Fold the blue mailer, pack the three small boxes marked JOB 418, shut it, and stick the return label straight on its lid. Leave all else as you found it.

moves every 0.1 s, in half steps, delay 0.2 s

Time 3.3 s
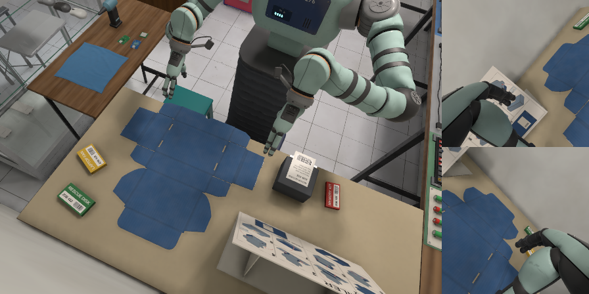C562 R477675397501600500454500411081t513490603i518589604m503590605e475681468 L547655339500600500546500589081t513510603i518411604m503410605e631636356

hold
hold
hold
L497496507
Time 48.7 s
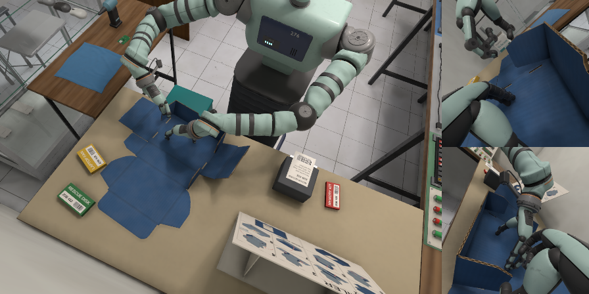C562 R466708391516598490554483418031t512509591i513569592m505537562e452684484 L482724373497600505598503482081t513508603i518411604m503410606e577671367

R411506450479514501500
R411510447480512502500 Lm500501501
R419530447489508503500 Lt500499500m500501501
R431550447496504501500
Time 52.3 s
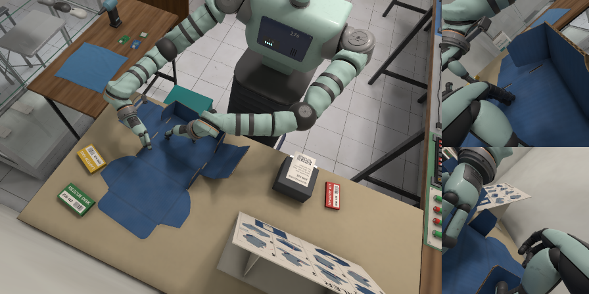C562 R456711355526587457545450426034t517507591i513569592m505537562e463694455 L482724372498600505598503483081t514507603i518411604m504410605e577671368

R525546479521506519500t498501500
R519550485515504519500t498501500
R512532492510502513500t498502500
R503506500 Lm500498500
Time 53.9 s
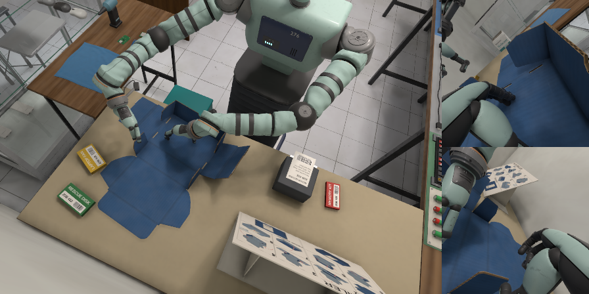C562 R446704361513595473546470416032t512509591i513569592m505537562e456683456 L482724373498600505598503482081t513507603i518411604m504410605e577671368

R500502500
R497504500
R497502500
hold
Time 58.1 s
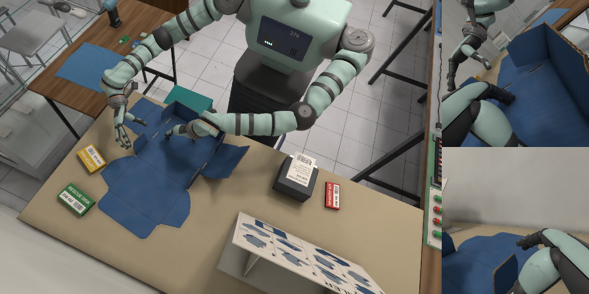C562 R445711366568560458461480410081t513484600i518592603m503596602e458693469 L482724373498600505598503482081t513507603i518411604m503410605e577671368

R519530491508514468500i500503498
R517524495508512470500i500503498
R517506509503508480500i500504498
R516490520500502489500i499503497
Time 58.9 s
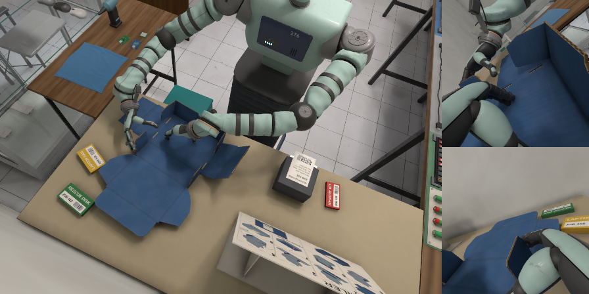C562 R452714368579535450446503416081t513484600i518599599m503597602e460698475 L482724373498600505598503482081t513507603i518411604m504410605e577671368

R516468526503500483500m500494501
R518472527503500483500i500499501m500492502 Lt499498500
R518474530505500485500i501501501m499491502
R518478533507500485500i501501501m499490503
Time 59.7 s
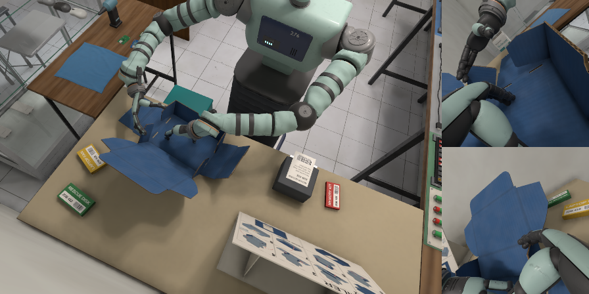C562 R460702379585519451447522418081t513484600i518595600m506596601e457693489 L482724373498600505598503482081t513507603i518411604m504410605e577671368

R519516532501500499500m496495502 Lm500500501
R515520524496498501500m496497501
R510518513491498505500m495500501
R504516504487498510500m495502500
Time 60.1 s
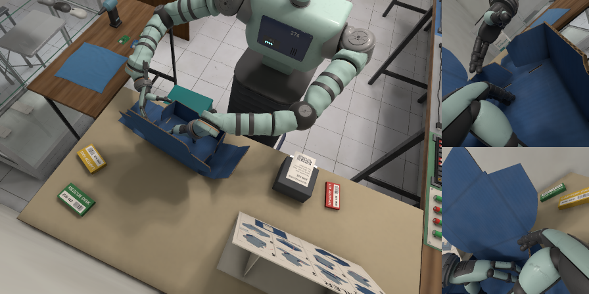C562 R464704386585519450447524419081t513484600i518595601m506590603e457691498 L482724373498600505598503482081t513507603i518411604m503410605e577671368

R503514503484498509500m494503499 Lm500501501
R503514503486498508500m494504499
R501516501487498510500m493505499
R503516500487498510500m493505499
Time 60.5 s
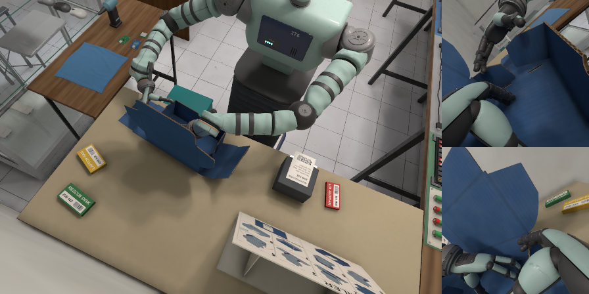C562 R466706388584519449447511416081t513484600i518595601m506590604e462698500 L482724373498600505598503482081t513507603i518411604m503410605e577671368

R503516500486498508500m492505498
R500516500487498507500m492504498 Lm501502502
Rm491503498
R499510499t496501501 Lt501499500
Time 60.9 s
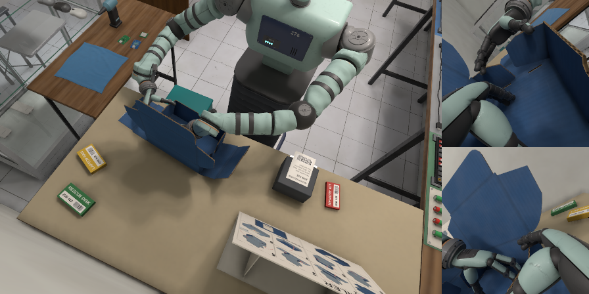C562 R467708389583519447447496415081t515483600i518595601m505595603e468705499 L482724373498600505598502482081t512507603i518411604m503409605e577671368

Rt494501500m491501499
Rt493501500 Lm502503502
Rt492501500m491500500
Rt491500500
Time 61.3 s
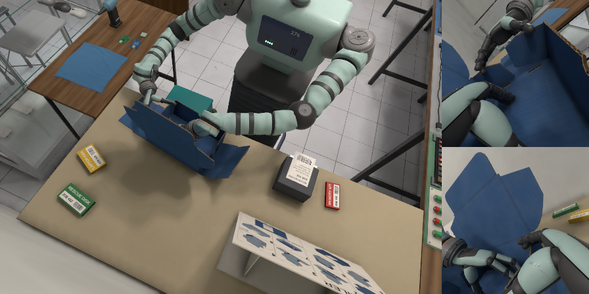C562 R467709389583519447447494415081t517484600i518595601m505597601e470707499 L482724373498600505598503482081t513507602i518411604m503409605e577671368

Rt491500500m490500500
Rt490501500 Lt501499501
Rt490501499m491499500 Lm502504503
Rt490501499m491499500 Lt502499501
Rt489501499
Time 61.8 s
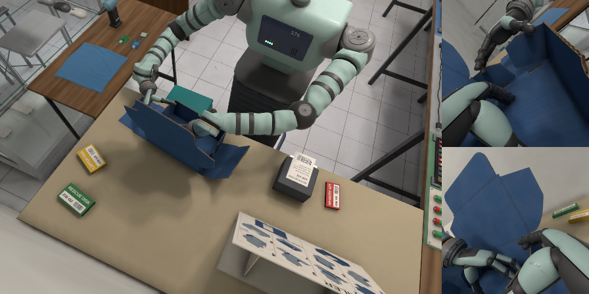C562 R467708389583519447447494415081t516483601i518595601m504596602e470707499 L482724373498600505598503483081t513507603i518411604m503409605e577671368

Lm502504502
hold
Rt489500499 Lt502500500
Rt488500498
hold
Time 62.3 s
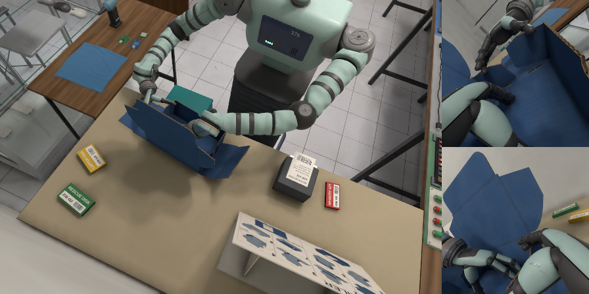C562 R467708389583519447447494415081t515484600i518595601m503595603e469706499 L482724373498600505598503483081t513506603i518411604m503410606e577671368

Lm502505501
Rm492501499
Rt488501499
hold
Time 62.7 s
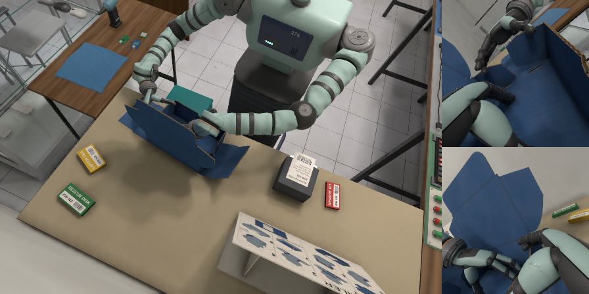C562 R467708389583519447447494415081t514484600i518595601m503595603e469706499 L482724373498600505598503483081t513507603i518411604m503410606e577671368

Rm492502499
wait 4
Rt487501499m492502499
Rm492502499
Rm492502498 Lm502506502
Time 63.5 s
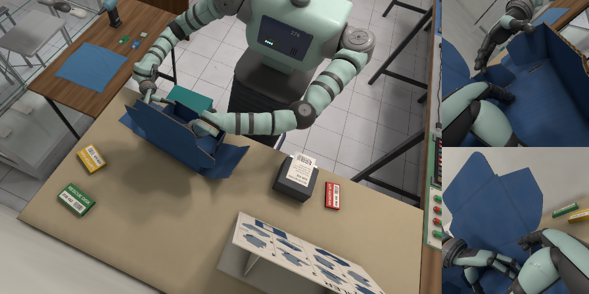C562 R467708389583519447447495415081t514484600i518595601m503595602e469706499 L482724373498600505598502483081t513507603i518411604m503410605e577671368

Rt487501498
Lt503499500
Rm493502499
hold
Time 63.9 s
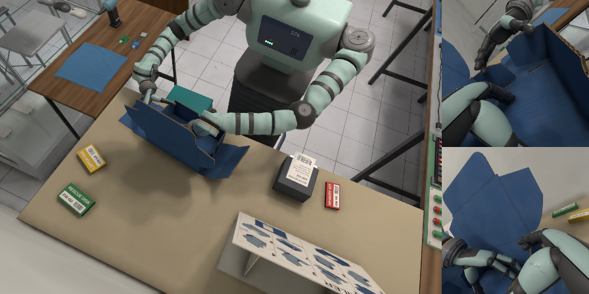C562 R467708389583519447447495415081t513484600i518595601m503595602e469706499 L482724373498600505598502483081t513507603i518411604m503410605e577671368

hold
hold
R493516493497498503500t494503501i500495502m497499501
R489516488493498504500t498504502i500494503m499496502
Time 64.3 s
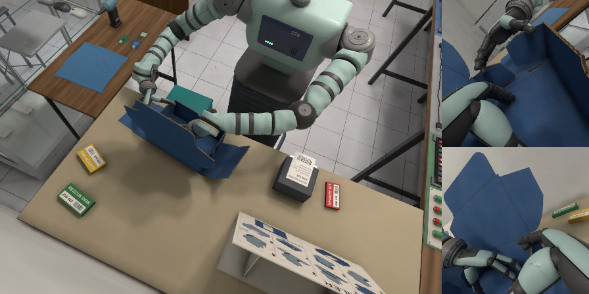C562 R467708389583519447447495415081t513484600i518595601m503596602e469706499 L482724373498600505598503482081t513507603i518411604m503410605e577671368

R490516490493500504500t498504503m499496503
R493514493t496503502i500496502m498496503 Lm502507502
R496512496499498501500t494503501m496496502
Ri499500500m495499500 Lm502507503
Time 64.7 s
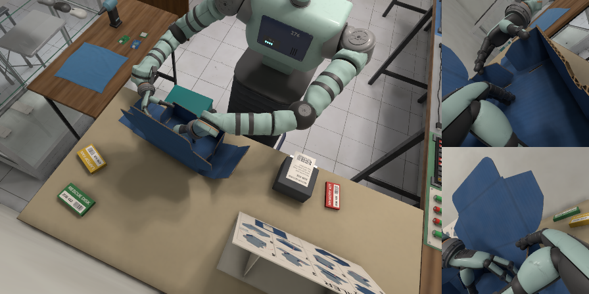C562 R465709387582519447448489415081t519488603i518590604m508593604e470708496 L482724373498600505598503482081t514507603i518411604m504410605e577671368

Rt494504501i500498500m495497500
Rt493505501i500496501m495495501
Rt493503501i500497501m495496501 Lt502499500
Rt494500500i500501500 Lm501507502
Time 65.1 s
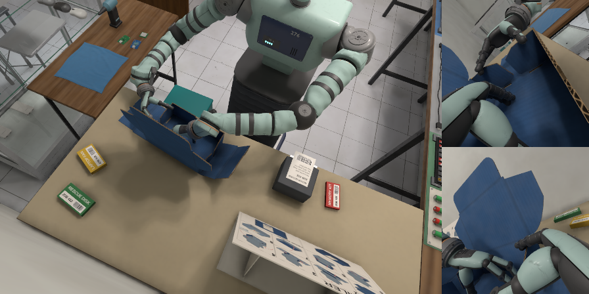C562 R465709387583519447449488415081t519493604i518586605m508590604e471709495 L482724372498600505598503482081t514507603i518411604m504410605e577671368

Ri500503499 Lt501499500
Ri500503499
Rt494499499
Rt494498499
Lm501507502
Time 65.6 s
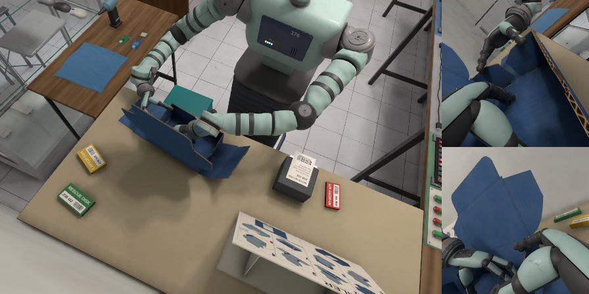C562 R465709387583519447448488415078t519495605i518583606m508588605e471709495 L482724372498600505598503482081t514507603i518411604m504410605e577671368

hold
Lm500507502
hold
L504516502t500493504i500502501
R500508500 L514482495t499485502i500508501m500509500
R501506501 L526442487503502494500t499483501i500512501m500513500
R504504502504500499500 L540414478507500499500t499490499i500512500m500510499e541454459
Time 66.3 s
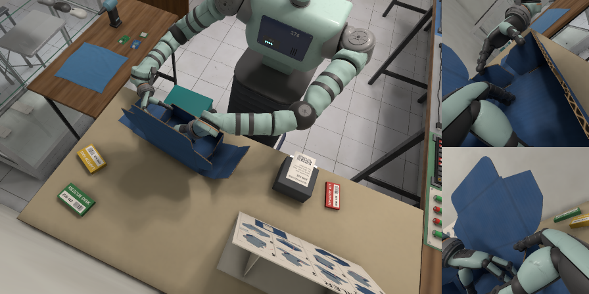C562 R464709387583519447448488415078t519495605i518583606m508588605e471709495 L483724373499600505598502482081t513505604i518412605m503411606e577671368

R507502504 L554410473510500502500t500498500i500511500m500511500e555454453
R507502504504500499500 L560414470511500503500t500498500i500505500m500507500
R506502503 L559416469511502503500t501483498i500507500
R504502504 L563424465511500512500t500498500i500501500
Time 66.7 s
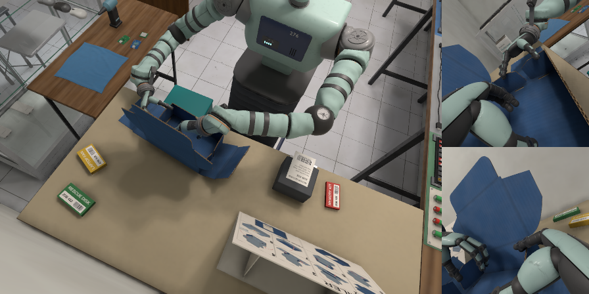C562 R465709387583519447448490415079t518494605i518584606m508588605e471708497 L492707367499600510598503482052t513492605i518428605m504427605e586662359

R504502504503500497500 L570438461509498521500t500498500i500503500m500502500
L576446458509498530500t500506500m500503500
L579452455508498534500m500503500
R501502501 L580474454509498533500
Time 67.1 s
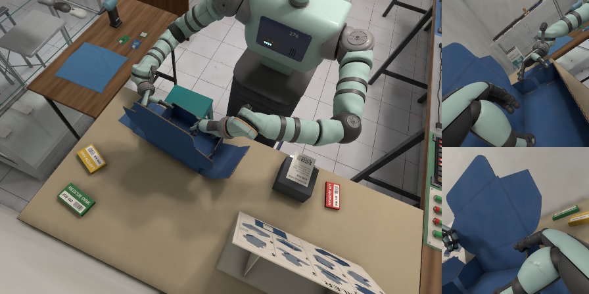C562 R465709388583518447448492415080t516494604i518584606m507588605e470707498 L505691360486598516597516484043t513486604i518431605m504430605e603659351

L581496451512500530500t500501500
L582516447515500527500
L584532443515500524500
L584540443515500524500
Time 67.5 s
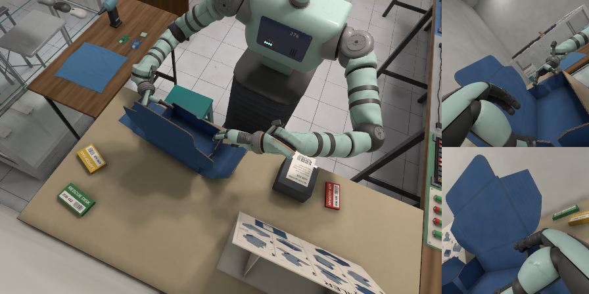C562 R465709388583519447448492415080t516493604i518584606m506588605e470707498 L521687349464590523591540487044t513489604i518432605m504432605e625668349

L579540447515500524500
L552526467509500516500
L519510488
hold
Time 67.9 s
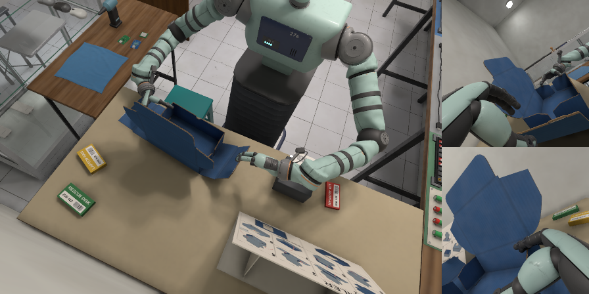C562 R465709388583519447448492415080t516493604i518584606m506588605e470707498 L538695337448579532582557492044t513489604i518432605m504432605e640682356

hold
L500498503
hold
Le502484493
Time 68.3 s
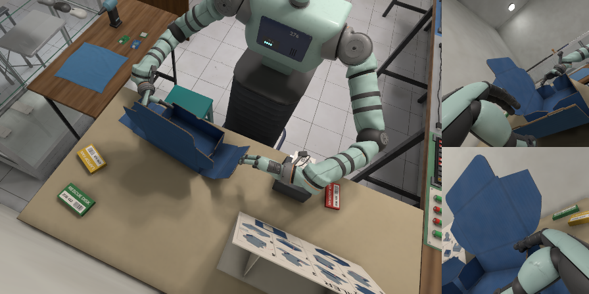C562 R465709388583519447448492415080t516493604i518584606m506588605e470707498 L539696337448579533582557492044t513489604i518432605m504432605e641684357

Le509462486
Le509452483
Le506452483
Le505452485
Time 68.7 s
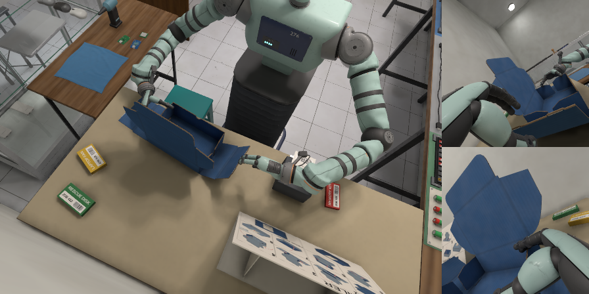C562 R465709388583519447448492415080t516493604i518584606m506588605e470707498 L539696337448579533582557492044t513489604i518432605m504432605e642680355

Le500462489
hold
hold
hold
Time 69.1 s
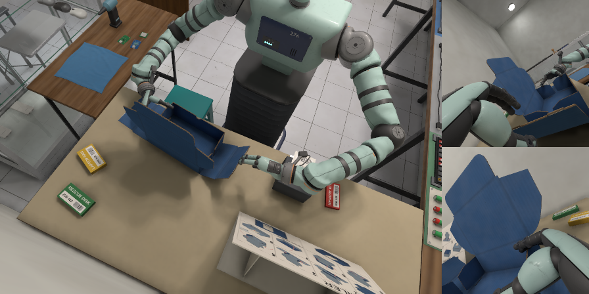C562 R465709388583519447448492415080t516493604i518584606m506588605e470707498 L539696337448579533582557492044t513489604i518432605m504432605e644670353

L508520503503500503500e503530509
L517544506506500506500e505562520
L521554508504500507500e506574527
L518550508504500507500e501570530
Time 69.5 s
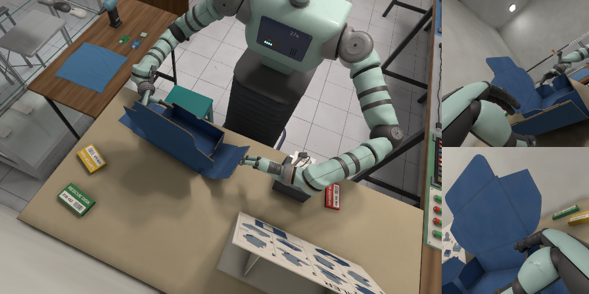C562 R465709388583519447448492415080t516493604i518584606m506588605e470707498 L540699337447577534581559493044t513489604i518432605m504432605e644672353

L497532514505500509500e488558525
L473510521504500507500e474544516
L455490529500504506500e464536509
L448474533497506506500e458522502
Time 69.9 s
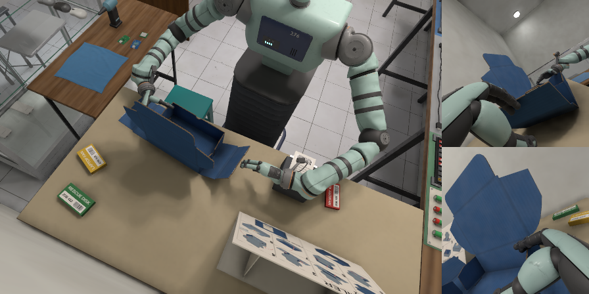C562 R465709388583519447448492415080t516493604i518584606m506588605e470707498 L541708340442573537577564496044t513489604i518432605m504432605e644687359

L445468533496506507500e459506495
L445468533496506507500
L445470533496506507500
L445470533496508507500
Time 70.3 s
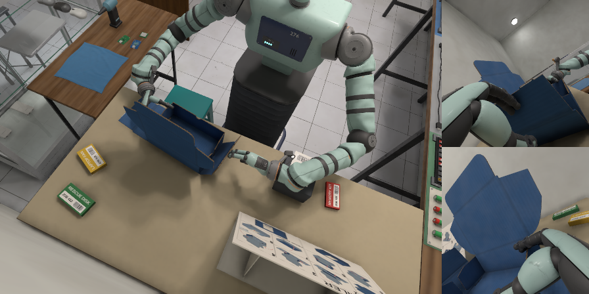C562 R465709388583519447448492415080t516493604i518584606m506588605e470707498 L529703346440571538574567491044t513489604i518433605m504432605e636691360

L444488534494508506500
L443508532491508503500
L447520523489510500500i500499500
L454530513486510497500
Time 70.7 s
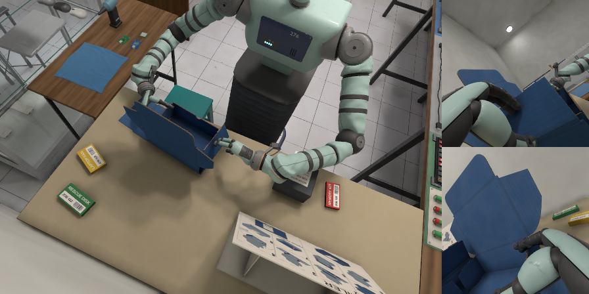C562 R465709388583519447448492415080t516493604i518584606m506588605e470707498 L517700353440570539570569484044t513489604i518433605m504432605e626692359

L467538506483506488500
L479544504481504480500
L486536502481502474500e478462482
L490524504481500468500
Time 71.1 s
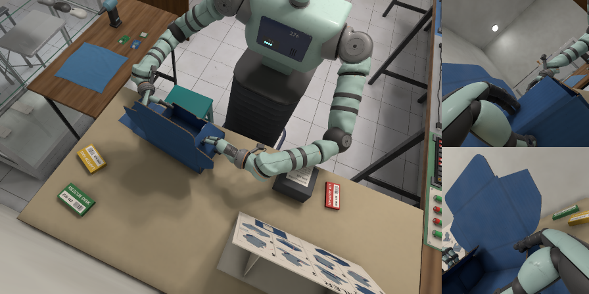C562 R465709388583519447448492415080t516493604i518584606m506588605e470707498 L508707356446577534572563472044t513489604i518432605m504432605e615691360

L493518504480500467500
L493512507481500468500
L493508507481500468500m500502500
L494508506480500467500
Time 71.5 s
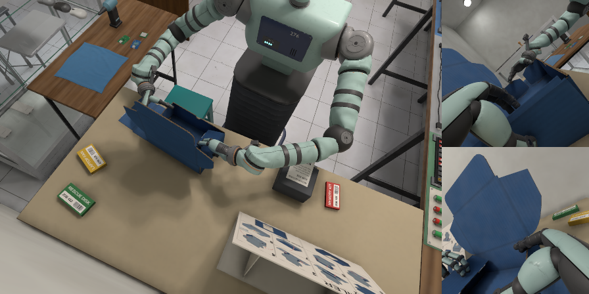C562 R465709388583519447448492415080t516493604i518584606m506588605e470707498 L506713356466591522584540463045t513490604i518432605m504431605e610682356

L496508504480500467500
L496508504481500471500t500499501
L497504503489500483500
Lt500498501
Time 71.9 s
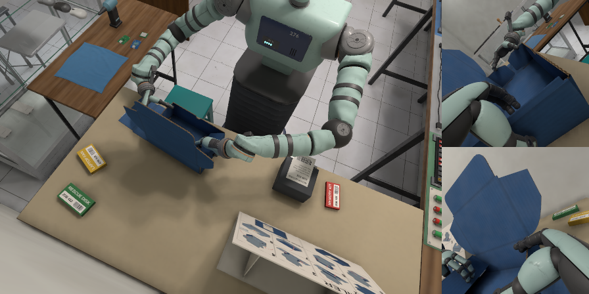C562 R465709388583518447448492415080t516493604i518584606m506588605e470707498 L506716357489599507590513459045t513490604i518432605m504432605e603671354

Lm499502500
Lt500497500
hold
Lt501497499
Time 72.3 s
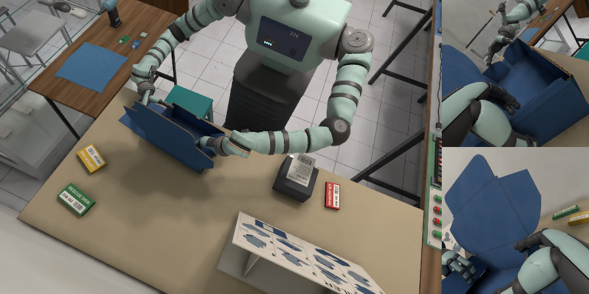C562 R465709388583518447448492415080t516493604i518584606m506588605e470707498 L506716357494600504591507459045t512490605i518432605m503433605e600668354

hold
L506506500496500496500
L516518499493500490500m500500501
L518520496492500491500
L519514493492500497500t500500499m501501500
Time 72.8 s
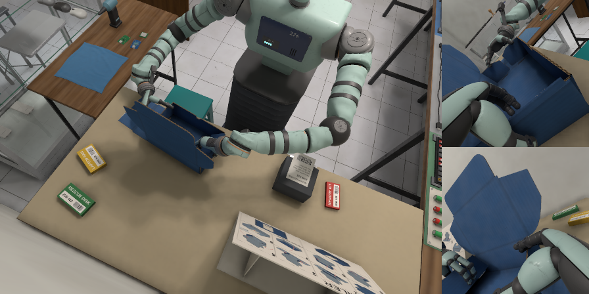C562 R465709388583519447448492415080t516493604i518584606m506588605e470707498 L506717357496600503591505459044t513489604i518432605m503433605e600667354

L514506495491500505500t500501500m501501500
L510502499494500511500
L507500499494500514500
L507498499493500515500t500501500
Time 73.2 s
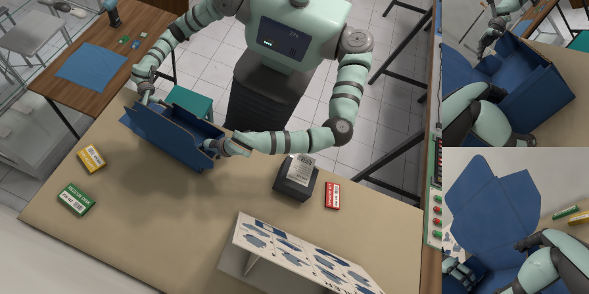C562 R465709388583518447448492415080t516493604i518584606m506588605e470707498 L509720356497600497591501458043t513488604i518432605m503432606e603668353

L507496502491502517500i500501500m500503499
L507498502490502518500
L506498500490504521500m500504499
L506498500490504521500i500502500m500504499
